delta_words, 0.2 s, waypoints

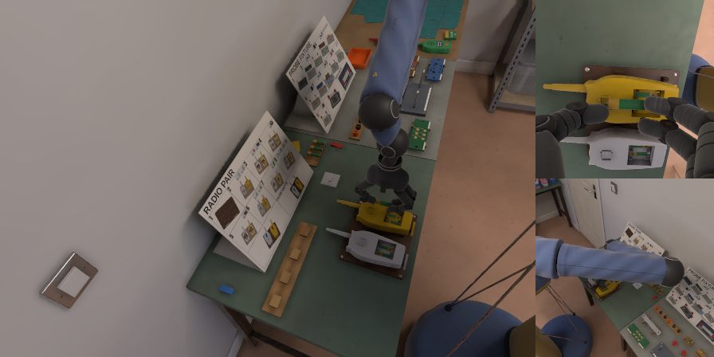R 217 892 571, 1 100 -3, 91 -2 -42, 39, tips 0 -31 159, 15 33 160, -15 28 159. Base. Camera 979, -12 78 62, 99 15 0

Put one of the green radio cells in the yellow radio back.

R right 24 down 19 near 38 tipright 1 close 15t500502499i500496499m500500500 B500500500
